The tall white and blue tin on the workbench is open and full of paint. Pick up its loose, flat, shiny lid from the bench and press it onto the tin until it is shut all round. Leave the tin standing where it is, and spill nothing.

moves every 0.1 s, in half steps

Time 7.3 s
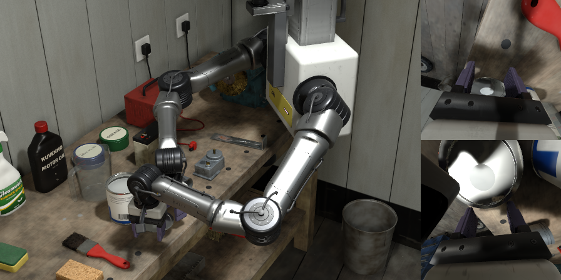C532 R464790616501600501433500574059e464732696 L448789591499600499404499527058e523756561

R508396483 L516402500e497440472
R497390492496492502500 L507394509504502498500e485414472
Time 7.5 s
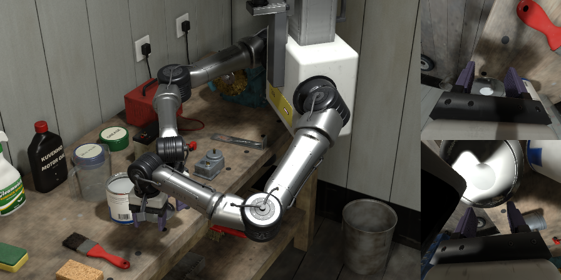C532 R465779615501600502432499574059e464726695 L449779590499600498404499526058e523751558

R480394504496492502500 L494396519504500498500e474408483
R453418528496490502500 L469422542504500498500e453424510
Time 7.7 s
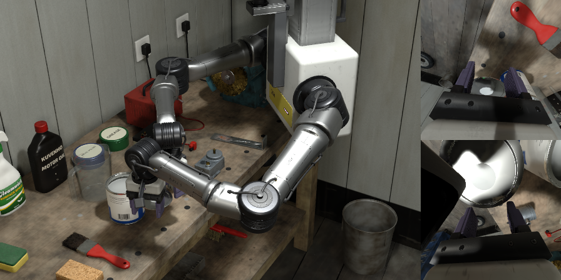C532 R463768616500600501431499572059e462720697 L448768591499600498403499524058e521741556

R429448551496490500500 L445452565504500498500e430446538
R415478564498490500500 L429480581504500498500e420472560
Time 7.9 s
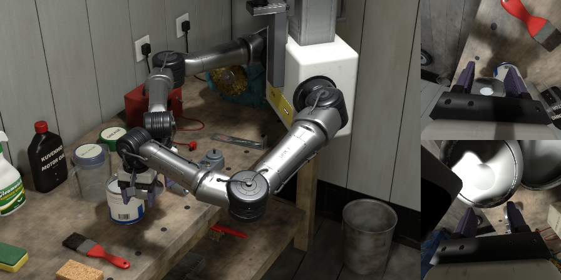C532 R455765623501600501430500571059e459717702 L441765597499600499402500522058e514735559

R415492564498490502500 L425494581504500498500e424486569
R426502553 L436504570
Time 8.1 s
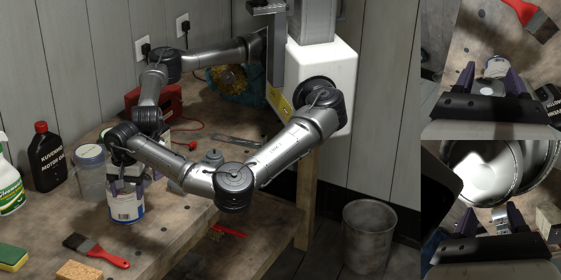C532 R446765630501600502428499570059e456717709 L433764604500600499402500520058e506733566

R442504539496492502500 L450508558502502500500
R459506525 L467508544
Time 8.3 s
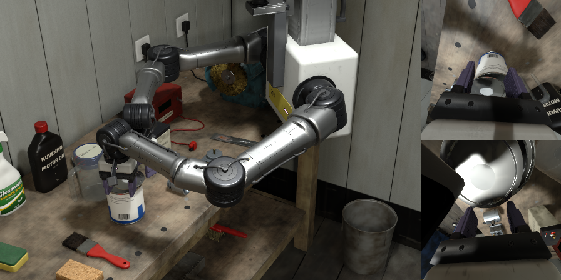C532 R441765635501600502427499569059e455717713 L428766608500600498402500519058e501733572

R472506515 L480506533
R484502504 L491502523
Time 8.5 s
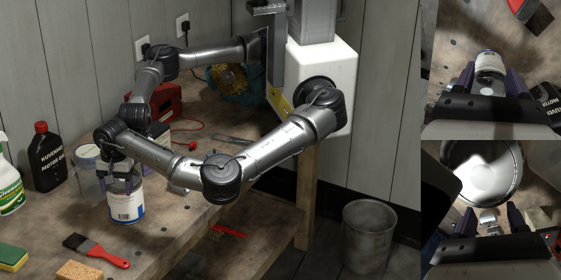C532 R439766636501600501427499569059e454717716 L426766610500600498402500519058e499733574

hold
hold
hold
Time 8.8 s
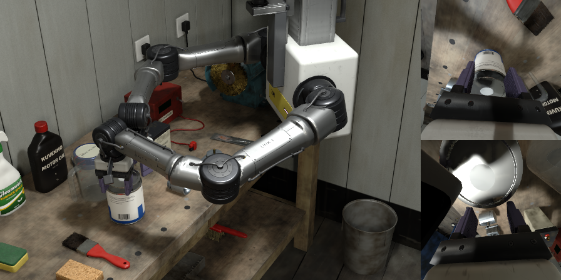C532 R438766637501600502427499569059e454718716 L426766610499600498402500519058e498733575

R497504494 L501506512
R496510496 L499512510
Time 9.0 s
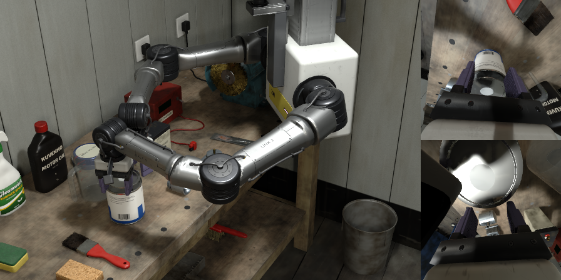C532 R438767637500600501427499569059e454718716 L425766610499600498402500519058e498733575

R498512498 L499516510
R500510498 L499512508
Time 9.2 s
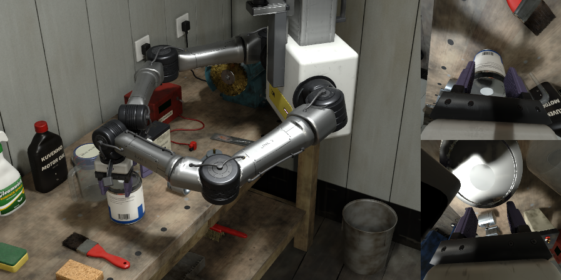C532 R438768637500600501427499568058e454719717 L425768611499600499402500519058e498734576

R500508496 L499508506
R500504496498496500500 L500506502
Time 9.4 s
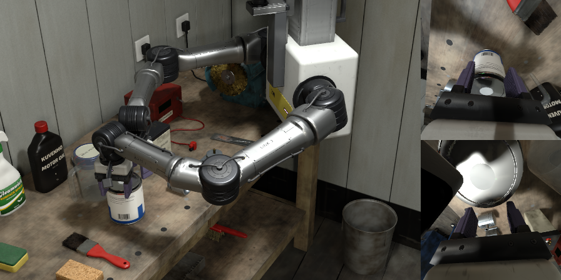C532 R438769637500600501427500568058e454719717 L425769611499600499402500520058e498734576

R502502502 L500502498
R507498505 L499500494
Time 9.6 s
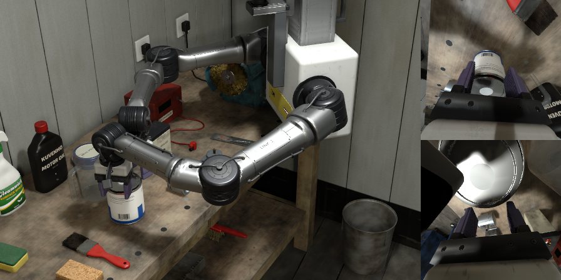C532 R438769637500600500426500568058e454719717 L425770611500600499402500521058e498735576

R505494505 L497494492
R500490502 L499490494
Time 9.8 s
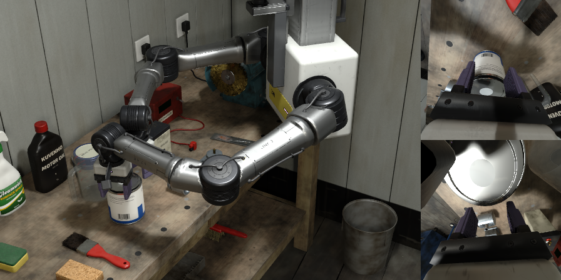C532 R439769638500600500426500567058e453719718 L424769610500600500402500521058e498734576

R498492496 L500490504
R495494493 L503494510
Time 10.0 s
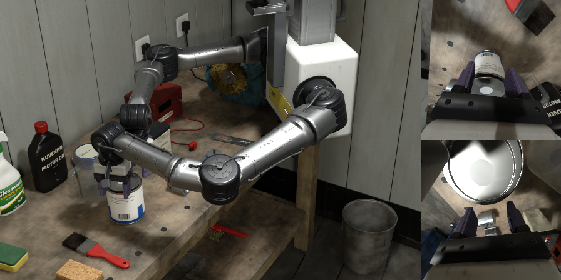C532 R439768638500600500426500567058e453719718 L425768610500600500402500521058e498734576

hold
hold
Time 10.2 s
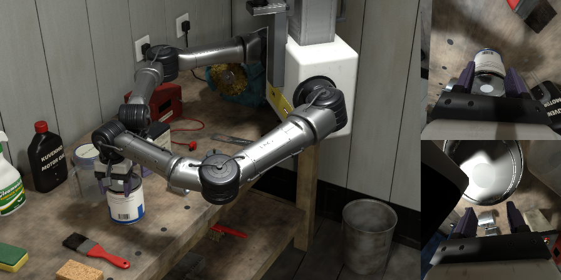C532 R438768637500600500426500567058e454718717 L425768611500600500402500521058e498734576

hold
R500500498500500500470 L500500502500500500470
R498502496 L502500504
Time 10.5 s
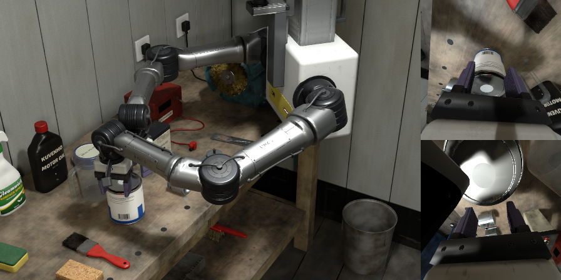C532 R438768637500600500426500567058e454718717 L425768611500600500402500521058e498734576

hold
L500502500
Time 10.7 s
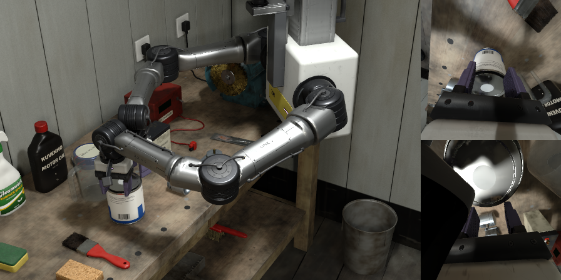C532 R438768636500600500426500567046e454719716 L425768612500600500402500521051e498734576

hold
R500502500 L500502500
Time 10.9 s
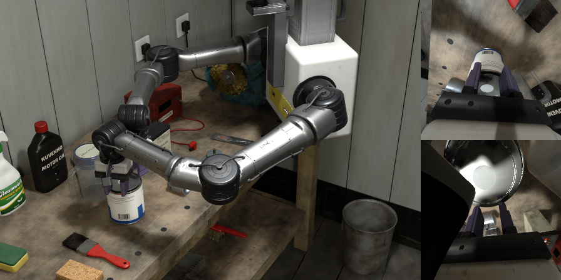C532 R438768636500600500426500567028e454719716 L425768612500600500402500521033e498734576

R500506500 L500504500
R500508500 L500508500
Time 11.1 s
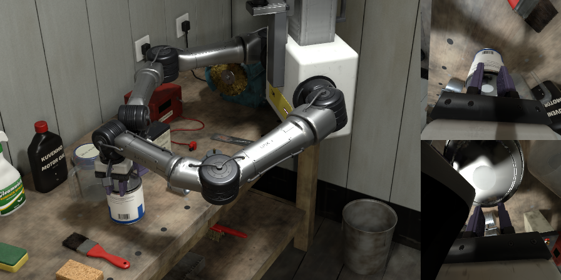C532 R438768636500600500426500567028e454719716 L425768612500600500402500521028e498734576

R500510500 L500512500
R500510500 L500512500
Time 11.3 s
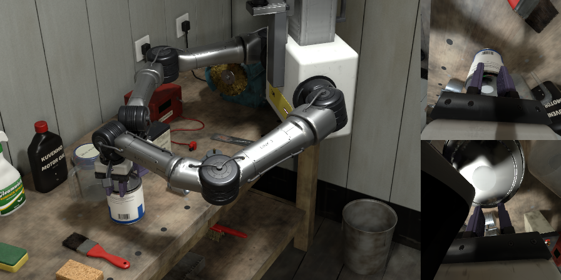C532 R438769636500600500426500567028e454719716 L425769612500600500402500521028e498735576

R500514500 L502514500
R502514500 L502516500
R502516500
